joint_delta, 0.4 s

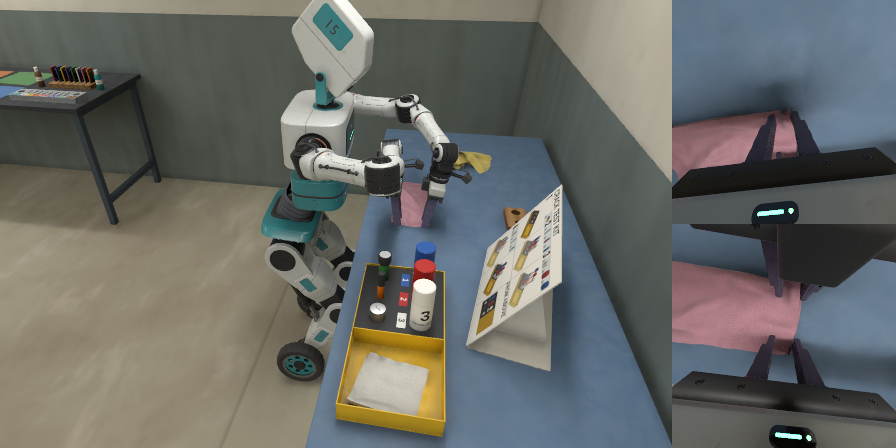R joints 107 42 -106 137 -92 78 -84, 327 -139 15, 14 0 -99, -3 -100 -1, 33. L joints 98 -18 -103 54 -67 86 67, 420 -142 15, -15 1 -99, -2 -100 -1, 30. Torso joints 281. Base. Camera 331 -1447 888, -14 81 -57, 99 16 -1

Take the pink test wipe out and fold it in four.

R497499497497500501497490 L496500500498500499493490 B500500500
